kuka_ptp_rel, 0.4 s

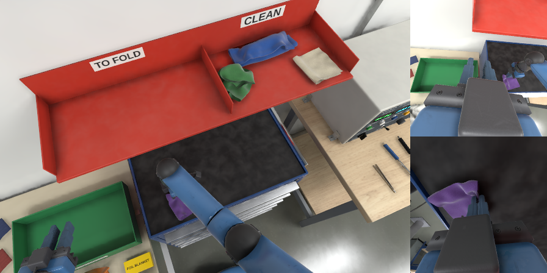R joints -23 43 41 2 -89 -67, 602 12 17, -9 1 -100, 100 0 -9, 5. L joints 22 12 143 26 -100 -12, 526 296 357, 84 -12 -53, -14 -99 0, 24. Torso joints 844. Base. Camera 336 -20 991, 42 -15 -90, -37 -93 -2

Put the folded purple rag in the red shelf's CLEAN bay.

R: PTP_REL {A1 -0.35, A2 -3.70, A3 10.88, A4 -0.62, A5 -6.18, A6 0.36}
L: PTP_REL {A1 0.06, A2 -0.08, A3 0.16, A4 0.06, A5 -0.05, A6 0.01}
